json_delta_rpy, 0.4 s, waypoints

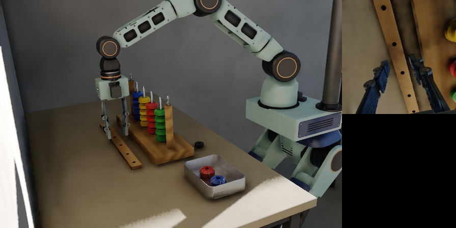R 625 -117 51, 0 0 -100, -100 1 0, 46. Base. Camera 892 929 484, -39 -86 -34, -90 43 -5

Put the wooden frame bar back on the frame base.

{"arm": {"position": {"x": 0.2, "y": -0.2, "z": -28.2}, "rotation": {"roll": 0.0, "pitch": -0.1, "yaw": 0.0}}}
